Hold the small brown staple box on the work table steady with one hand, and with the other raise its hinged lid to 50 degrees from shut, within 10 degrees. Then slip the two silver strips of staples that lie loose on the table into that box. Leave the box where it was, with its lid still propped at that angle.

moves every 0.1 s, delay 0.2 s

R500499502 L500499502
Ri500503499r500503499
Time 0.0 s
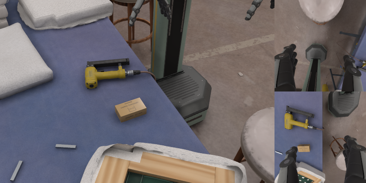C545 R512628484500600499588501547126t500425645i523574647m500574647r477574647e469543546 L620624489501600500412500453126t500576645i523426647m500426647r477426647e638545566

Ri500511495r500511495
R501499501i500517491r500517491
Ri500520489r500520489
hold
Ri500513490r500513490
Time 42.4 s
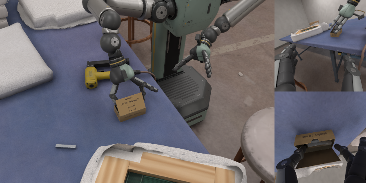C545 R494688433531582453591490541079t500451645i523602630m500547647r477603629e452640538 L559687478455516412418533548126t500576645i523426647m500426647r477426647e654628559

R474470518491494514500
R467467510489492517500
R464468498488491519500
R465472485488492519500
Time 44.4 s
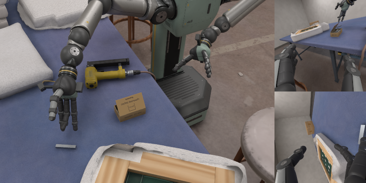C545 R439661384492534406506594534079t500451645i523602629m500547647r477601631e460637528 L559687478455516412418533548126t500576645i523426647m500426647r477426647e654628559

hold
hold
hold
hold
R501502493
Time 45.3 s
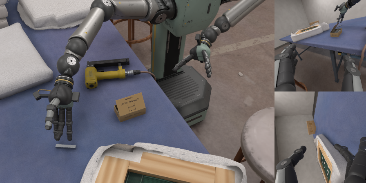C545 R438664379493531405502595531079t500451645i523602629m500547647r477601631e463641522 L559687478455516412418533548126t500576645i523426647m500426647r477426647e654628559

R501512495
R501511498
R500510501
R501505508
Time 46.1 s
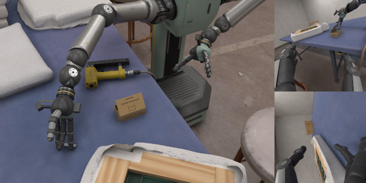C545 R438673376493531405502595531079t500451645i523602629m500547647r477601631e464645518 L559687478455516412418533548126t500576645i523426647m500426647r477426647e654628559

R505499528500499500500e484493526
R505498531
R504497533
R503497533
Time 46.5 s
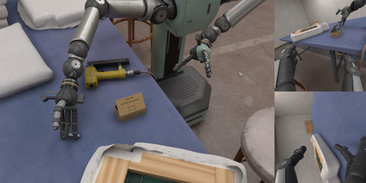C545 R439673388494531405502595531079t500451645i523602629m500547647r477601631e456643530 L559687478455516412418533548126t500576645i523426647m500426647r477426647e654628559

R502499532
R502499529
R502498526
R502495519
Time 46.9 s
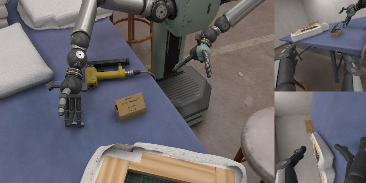C545 R440673400493531405503595531079t500451645i523602629m500547647r477601631e451636544 L559687478455516412418533548126t500576645i523426647m500426647r477426647e654628559

R501492512
R501488505
R500483501501501499500
R500485500504506495500
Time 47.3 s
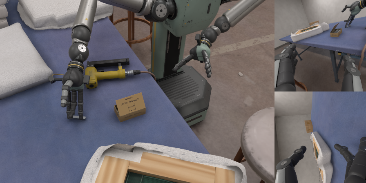C545 R441671409493531405503595531079t500451645i523602629m500547647r477601631e451631551 L559687478455516412418533548126t500576645i523426647m500426647r477426647e654628559

R501490502507511490500
R502493504510516486500
R502493505512519483500
R501494506513521481500
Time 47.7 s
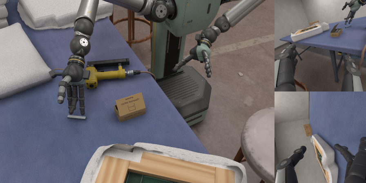C545 R440667409487539409516592537079t500451645i523602629m500547647r477601631e453628550 L559687478455516412418533548126t500576645i523426647m500426647r477426647e654628559

R501496507514523480500
R501498508515523479500
R501500509515523479500
R500504511514524479500
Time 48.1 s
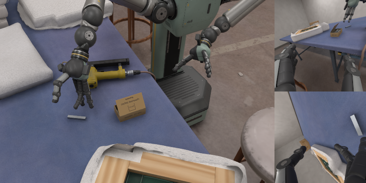C545 R441666411475561425554573542079t500451645i523602629m500547647r477601631e460623542 L559687478455516412418533548126t500576645i523426647m500426647r477426647e654628559

R500508512514524480500
R500513513514523480500
R500517513514522480500
R499520514513521480500e535521457
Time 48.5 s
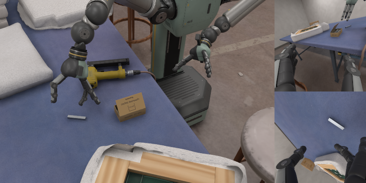C545 R441669416476583450586542529079t500451645i523602629m500547647r477601631e473619527 L559687478455516412418533548126t500576645i523426647m500426647r477426647e654628559

R499521513511519483500e526527464
R499519513510516486500
R500516511508512488500
R500512509506509491500
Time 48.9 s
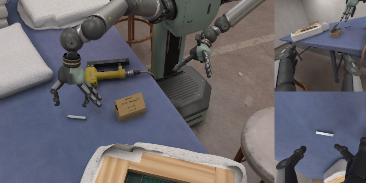C545 R442679421490595472599512505079t500451645i523602629m500548647r477601631e487627510 L559687478455516412418533548126t500576645i523426647m500426647r477426647e654628559

R500509507504506494500
R501504504502503497500
hold
hold
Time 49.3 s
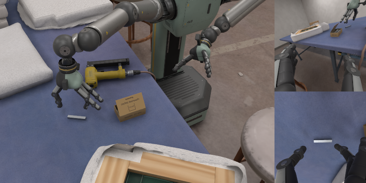C545 R442685424499598481600500494079t500451645i523602629m500548647r477601631e488636504 L559687478455516412418533548126t500576645i523426647m500426647r477426647e654628559

R503507500500501500500
R505516497499503500500
R505519495499503500500
R505517496500503500500
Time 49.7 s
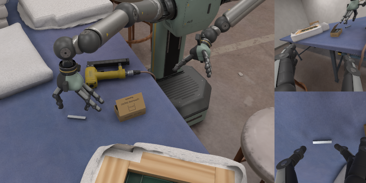C545 R442687423499598481600500492079t500451645i523602629m500548647r477601631e488637504 L559687478455516412418533548126t500576645i523426647m500426647r477426647e654628559

R504514498500503500500e498504499
R503511500e496500502
R501505501
R501501501
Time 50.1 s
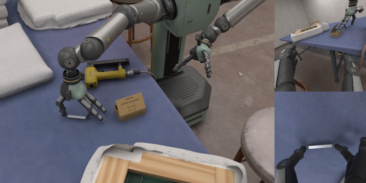C545 R444695421498598481599500488079t500451645i523602629m500548647r477601631e488639504 L559687478455516412418533548126t500576645i523426647m500426647r477426647e654628559

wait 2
Rt500501500m500499500r500502498
Rt500504500m500496500
hold
Rt500504500m500496500r500502498
Rm500495500
hold
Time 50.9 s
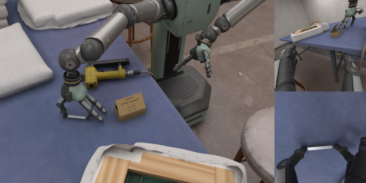C545 R444696420498598481599499488074t500453645i523602629m500545647r477601631e487638504 L559687478455516412418533548126t500576645i523426647m500426647r477426647e654628559

Rt500502500
Rt500499500m500499500
Rt500505499i500498502m500491499r500501499
Rt500510499i500494505m500483498r500498502
R501498503t500514498m500478496r500495504
R505494506498496499500t500508500i500494505m500488499r500493506
R512489510497492498500i500494505m500491499r500493505
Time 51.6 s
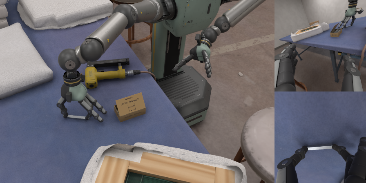C545 R444696420498598481599500488066t500456645i523601631m500540646r477599632e487638504 L559687478455516412418533548126t500576645i523426647m500426647r477426647e654628559

R519483518496489497500t500506500i500493505m500494500
R525481524495487497500t500504500m500496500r500499501
R530483526495484496500t500503500i500499500m500497500r500505497
R534485526495483496500i500501499r500508494e467493536
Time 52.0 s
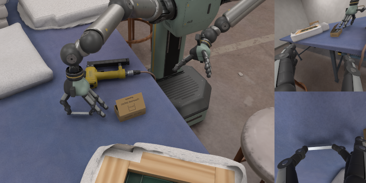C545 R449692424503597477600497498065t500456645i523594637m500540646r477590640e481630512 L559687478455516412418533548126t500576645i523426647m500426647r477426647e654628559

R538486524495483496500t500502500i500503498m500497500r500507494e471498533
R544487520495483496500i500504497e480495529
R548489516495485496500r500501499e487495523
R548491511497488496500t500504500m500494500
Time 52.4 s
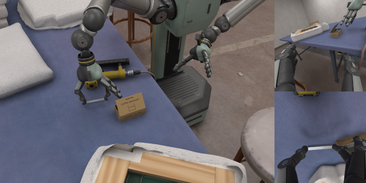C545 R463685435514595471597493523067t500456645i523592637m500541647r477594636e466625530 L559687478455516412418533548126t500576645i523426647m500426647r477426647e654628559

R543492507498492497500i500499501m500493499r500497502
R535494503i500497502r500496503
R528495501m500494499r500496503
R519497501m500496500
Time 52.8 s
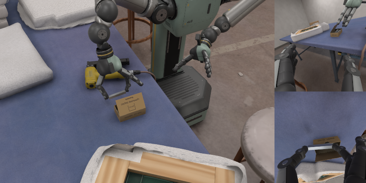C545 R483682439523592469591490540066t500456645i523595635m500540647r477595635e462623537 L559687478455516412418533548126t500576645i523426647m500426647r477426647e654628559

R512498501t500503500i500501500m500497500r500499500
R506498501i500502499r500502499
Ri500503498r500503498
Rt500504500i500502498m500495500
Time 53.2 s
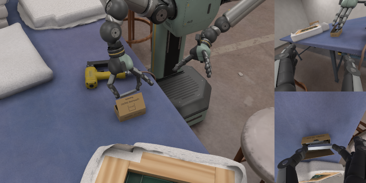C545 R492681439524592469591490541067t500456645i523592637m500541647r477592638e463623536 L559687478455516412418533548126t500576645i523426647m500426647r477426647e654628559

Ri500500499r500499500
R500501500i500498501m500494500r500498501
R501506497m500494499
R502511494r500499501
